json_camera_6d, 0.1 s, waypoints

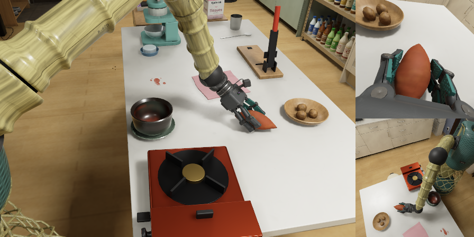R 282 5 1084, 71 69 13, -41 56 -72, 63. Camera 707, 0 -79 -62
{"arm": {"position": [0.282, 0.005, 1.084], "rotation": [0.571, -0.464, -0.678, -0.406, 0.558, -0.724], "gripper": 0.063}}

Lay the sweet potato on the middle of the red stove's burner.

{"arm": {"position": [0.282, -0.022, 1.062], "rotation": [0.570, -0.463, -0.679, -0.406, 0.559, -0.723], "gripper": 0.045}}
